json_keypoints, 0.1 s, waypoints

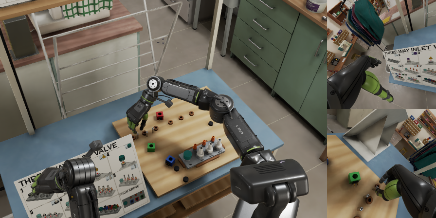R 595 -352 79, 1 6 -100, 38 92 6, 8, tips 15 30 125, 15 63 125, 6 43 74, -10 40 66, -22 39 59. L 568 164 370, 0 0 -100, -100 0 0, 96, tips 15 12 123, 21 -106 124, 4 -106 125, -13 -107 122, -28 -104 102. Base. Camera 112 527 1287, 26 -63 -73, -91 -42 3
{"right": {"points": [593.5, -358.6, 198.3, 589.2, -364.7, 77.7, 600.0, -338.5, 79.4], "thumb": [15.4, 29.9, 124.6], "index": [15.1, 63.3, 125.3], "middle": [6.5, 43.3, 74.3], "ring": [-9.8, 40.2, 65.8], "little": [-21.5, 38.9, 59.2]}, "left": {"points": [568.2, 163.9, 490.1, 509.8, 163.8, 370.3, 625.8, 164.0, 370.0], "thumb": [15.0, 12.0, 123.1], "index": [21.1, -105.6, 124.2], "middle": [4.0, -106.2, 125.3], "ring": [-12.6, -106.9, 121.5], "little": [-28.1, -104.4, 102.2]}, "base": [0.0, 0.0, 0.000]}

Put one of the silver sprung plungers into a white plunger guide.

{"right": {"points": [596.7, -358.2, 198.1, 593.2, -364.6, 77.5, 603.9, -338.4, 79.1], "thumb": [15.1, 29.3, 124.7], "index": [15.3, 63.8, 125.6], "middle": [5.7, 43.2, 73.6], "ring": [-9.9, 40.3, 65.9], "little": [-21.0, 39.8, 58.6]}, "left": {"points": [567.3, 163.3, 490.5, 509.1, 163.2, 370.6, 625.1, 163.4, 370.4]}, "base": [0.2, -0.2, 0.000]}
